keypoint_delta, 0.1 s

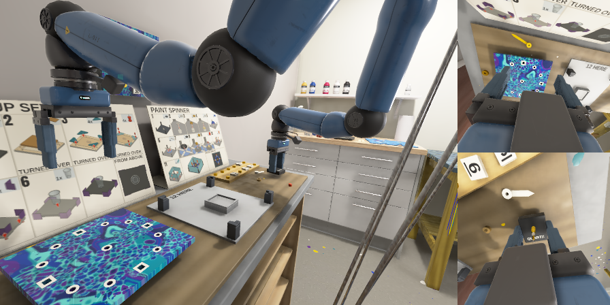R 212 240 871, 0 100 0, 68 0 74, 50. L -274 104 400, 0 100 0, 51 0 86, 94. Base. Camera 1136, 1 21 98, 100 -5 0

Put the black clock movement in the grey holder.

R472488459508501505492501493 L500500499500500501500500501 B500500500
